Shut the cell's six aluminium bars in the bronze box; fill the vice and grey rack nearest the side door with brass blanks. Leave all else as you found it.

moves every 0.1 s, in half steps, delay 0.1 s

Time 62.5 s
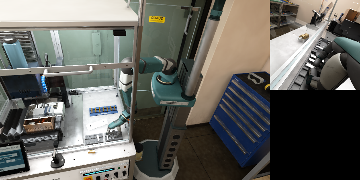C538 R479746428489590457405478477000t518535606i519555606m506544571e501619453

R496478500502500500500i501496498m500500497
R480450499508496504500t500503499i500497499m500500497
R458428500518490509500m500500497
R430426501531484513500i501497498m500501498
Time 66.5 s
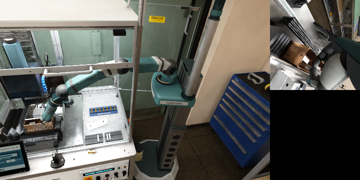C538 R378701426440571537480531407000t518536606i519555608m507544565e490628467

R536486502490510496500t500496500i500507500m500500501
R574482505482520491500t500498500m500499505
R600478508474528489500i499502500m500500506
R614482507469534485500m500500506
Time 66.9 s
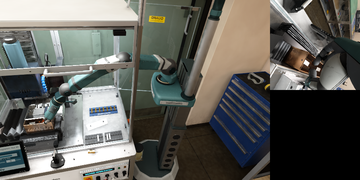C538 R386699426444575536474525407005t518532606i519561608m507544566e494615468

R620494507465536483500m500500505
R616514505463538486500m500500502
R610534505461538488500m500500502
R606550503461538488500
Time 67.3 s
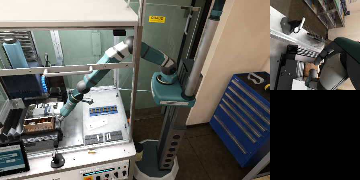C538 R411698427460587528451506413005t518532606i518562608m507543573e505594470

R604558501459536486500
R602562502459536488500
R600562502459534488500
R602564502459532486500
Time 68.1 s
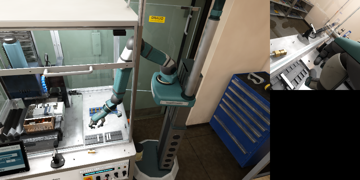C538 R456723427483597484414477455005t518532606i518562608m507543574e508594464

R588574502461522484500
R556578502475514489500
R528566499488506495500
R510534498
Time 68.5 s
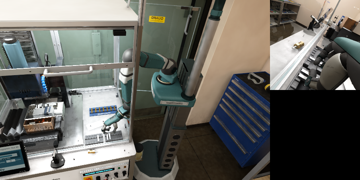C538 R474739427489591461406478475005t518532606i518562608m507543574e503610456

hold
hold
hold
R498508500
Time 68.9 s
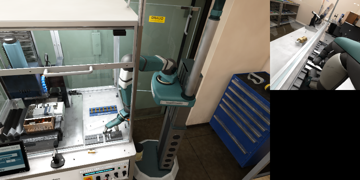C538 R475743427489591459405478476005t518532606i518562608m507543574e502615454

R498516500
R498516500
R496510500
R498508500
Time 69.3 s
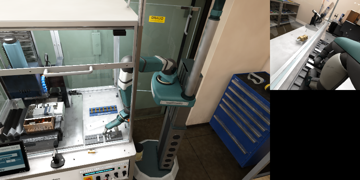C538 R475745427489591459405478476005t518532606i518561608m507543574e501617454

hold
R500506502
hold
R500506502t500505500i500497502
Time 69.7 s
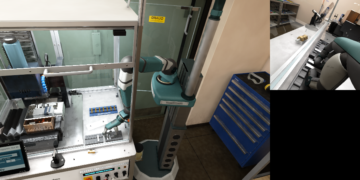C538 R474745427489591459405478476005t518532606i518560606m507543574e501617454

hold
Ri500497502
Rt499498499i500496501
Rt499498499i500496501
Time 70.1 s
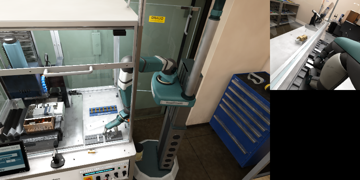C538 R474745427489591459406477476000t518535607i519557607m507543574e501617454

Ri500496501
Rt500499500i500497501
R504508500i499501501
Rt500503499i500499500m500500499
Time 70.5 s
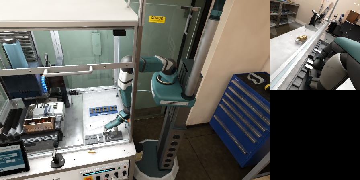C538 R474745427488591459405477476000t517533606i519553607m507543574e501617454

Rt501506498i501497499m500500497
hold
R500500500m500500497
R498496498t500505497i500495498m500500497
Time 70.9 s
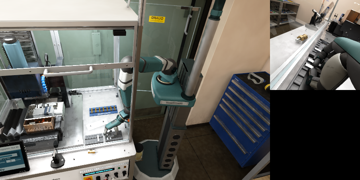C538 R475746427489591459405478476000t518534606i520554607m507544572e501617454

R498488498t500507497i500494498m500500497
R496476500502498502500t500505498i500495498m500500497
R480450503510494504500t500503499i500497499m500500497
R456426502520490507500i501497498m500500497
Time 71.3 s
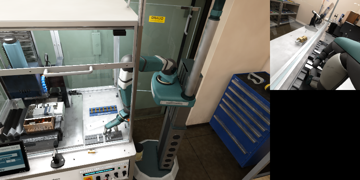C538 R474743427489591460406478476000t517534607i519553608m507544568e501615455

R426420501531482513500t501504498m500501498
R404428502541476516500t501503498
R394434503545472518500
R394436503545470516500t500504498i500496498m500500499
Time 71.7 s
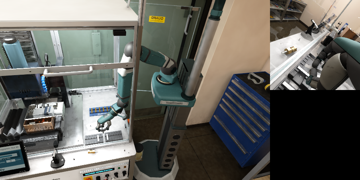C538 R460728427484596478412477460000t518535606i519553608m507544565e506598462

R396436503543470516500t500505498i500495497
R396436503543468514500t500506498i501495497m500500498
R396438505543468514500t500507497i501494496
R396440505541466512500i502493496
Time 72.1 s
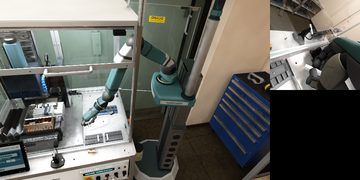C538 R437715429475597505426484434000t518535607i519553608m507544564e508591469

R398442504541466512500
R398442504541464512500i501493496
R398442504540462510500t501507496
R398448502538464510500
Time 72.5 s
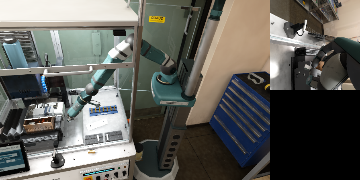C538 R415702430462589526446501416000t517535607i521553608m507545563e505593471

R398462494533468513500
R399480488527472513500
R405494484521476513500
R411504482515480515500
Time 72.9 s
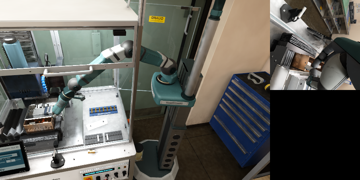C538 R395693429450579535466519408000t517534607i519552607m507545563e498604470

R419514480511484516500
R429524481507488516500
R449538486501492518500
R470544493497498518500
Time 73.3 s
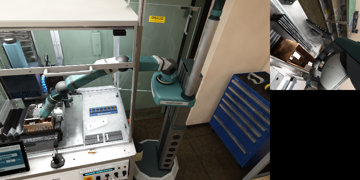C538 R375695425437569535477527406000t517534607i519552607m507545563e490627468

R486528497
Rt502507496i501495497
R500502498498500502500t502506497i501496498
Rt501504498i500498499
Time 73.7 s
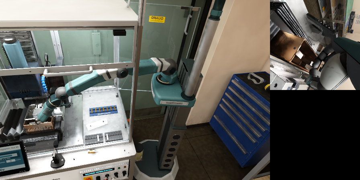C538 R370701424431565534476524406000t517534607i519552607m507545563e489635467

Rm500500501
Rt500503498i500499499
R500498500t500501500i500499500
R500496500t500499500i500501500m500500499
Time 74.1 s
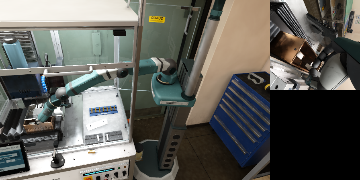C538 R370701424431564533476523406000t518534607i519552607m507544564e489634467

R500494500t500496500i500503500m500500499
R506494500t500494501i500505500
R530490503492506496500t500495500i499510501m500499505
R560486505486512493500t500498499i499509500m500499506
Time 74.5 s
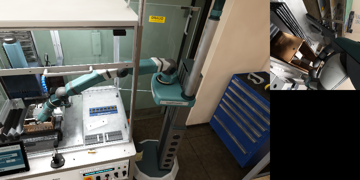C538 R371700424431564533476523406004t518531607i519555607m507544563e489633467

R581482511482514491500i499506501m500500506
R597482512477518489500i499503500m499500506
R609484513473522487500m499500505
R617490513469526485500
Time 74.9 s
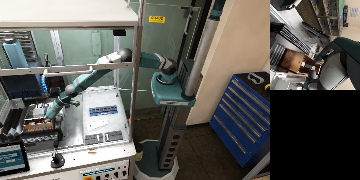C538 R387697425438572531467512406010t518529606i518564608m507544570e496609469

R619502513467528481500m500500502
R611522509465530480500
R600540506463532480500
R592552502463532480500
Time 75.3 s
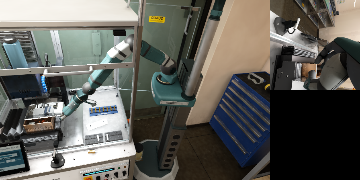C538 R412698428453585523449495414011t518529606i517565608m506543574e506592471

R588556500463530480500
R588558500465530480500
R588558500465530478500
R590558500463530478500
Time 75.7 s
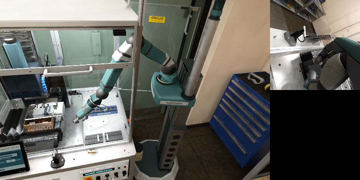C538 R432710427469595507430482431011t518529606i517565608m506543574e508590469

R590560500463530478500
R590560502465530478500
R592562502465530478500
R592566500465528478500
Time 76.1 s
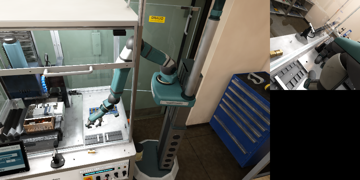C538 R452723427485598486413480454011t518529606i517565608m506543574e507594465

R584568500467526479500
R558572499477518485500
R530570501488510493500
R512544499
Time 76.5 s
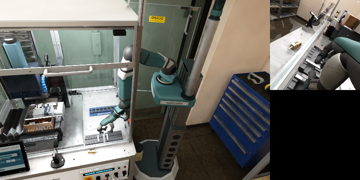C538 R468735427493594467405484474011t518529606i517565608m506543574e504605458

R504514500
R502500500
hold
R500502500t500505500i501495500
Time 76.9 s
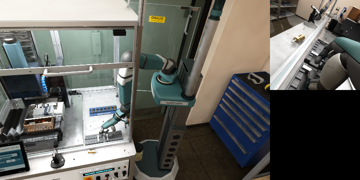C538 R471743427494593464404485477011t518529606i517565608m506543574e502611457

R498510500
R500518500500500498500i501495500
R500516500i500495500
R500508498500500500500i500495500
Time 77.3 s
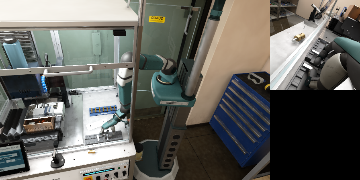C538 R471745427495593464404486477004t518533607i518561608m506543574e501613456

R500504500t499502500i500495500
Rt500503500i501495500
Rt500503500i501495500
Rt500500499i500499499
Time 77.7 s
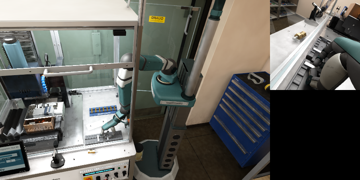C538 R471746426495593464404486477000t518535607i519555608m506543574e501614456

R500500500t500503497i500497497m500500498
Rt501506496i501495496m500500497
Rm500500497
Rt500507497i501493497m500500497
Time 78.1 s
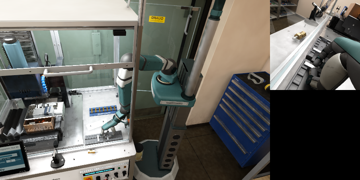C538 R470746426495593464404486477000t518535606i519554607m506543572e501614456

R500496500t500505498i500495498m500500497
R500490500t500503499i500497499m500500497
R500484500m500500497
R498476500502498500500m500500497
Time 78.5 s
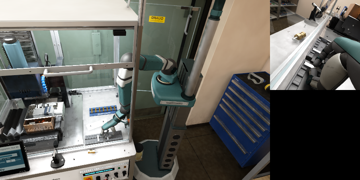C538 R470745427495593464404486477000t518535606i519554608m506543569e501613456

R482452501508494504500
R462430502514488507500
R436426501525482513500m500501499
R416434502535474517500
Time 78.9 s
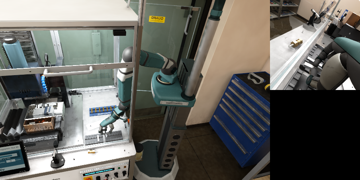C538 R466736427494595470405485472000t518535606i519554608m506543566e504603459

R408438502539470516500
R406440502539470516500t501504498
R408440502537468516500t501505498i501496498m500500499
R408442502537468516500i501495497
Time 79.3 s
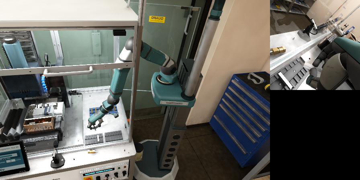C538 R448723428486599493415484449000t518535606i519554608m506544565e507594466

R408444504537468514500t501506497m500501498
R408444504537466514500t501507497i501494497
R410442506537466514500
R410444506535466513500i502493496
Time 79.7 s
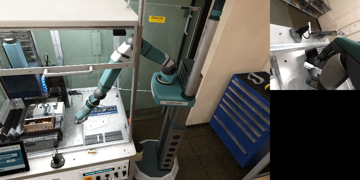C538 R428710429474595515432493427000t518535606i519554608m506545563e507592470

R410446504535466513500
R412448502535464513500i501493496
R410454500535464513500
R408464498533464513500
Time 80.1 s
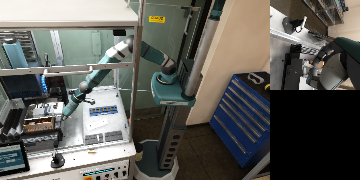C538 R410700430461588529450507414000t518535606i521554608m506545563e503595471

R410482492528468511500
R415500486525472511500
R425514483518478509500
R437524485512484507500
